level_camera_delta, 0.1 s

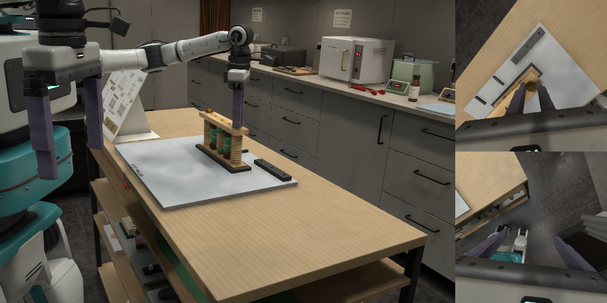R -231 219 607, 0 100 0, -18 0 -98, 128. L 40 329 1239, 0 100 0, -18 0 -98, 29. Base. Camera 493, 1 32 95, 100 -3 0

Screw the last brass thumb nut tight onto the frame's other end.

R500500500 L500500500500494500515 B500500500
